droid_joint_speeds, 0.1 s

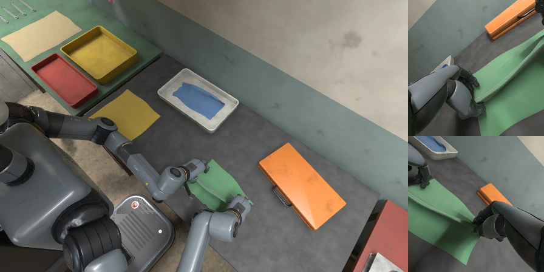R joints -36 62 7 133 37 -51 31, 408 -394 63, -1 0 -100, 100 0 -1, 0, tips 14 54 121, 25 63 126, 6 70 122, -14 43 56. L joints 42 0 -82 88 -2 -93 94, 429 -192 19, 9 0 -100, -100 -1 -9, 43, tips 17 -18 123, 26 -78 125, 6 -78 125, -13 -41 67. Torso joints 658. Base. Camera 194 -430 977, 36 32 -88, 67 -74 0

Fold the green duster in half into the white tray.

[0.00, 0.00, 0.00, -0.01, 0.01, 0.00, 0.00, 1.00, 0.000, 0.000, 0.000, 0.000, 0.000, 0.000, 0.000, 0.000, 0.000, 0.000, 0.000, 0.000, -0.04, -0.02, -0.05, 0.03, -0.04, -0.05, 0.03, 0.51, 0.000, 0.000, 0.000, 0.000, 0.000, 0.000, 0.000, 0.000, 0.000, 0.000, 0.000, 0.000, 0.000, 0.000, 0.000, 0.00]
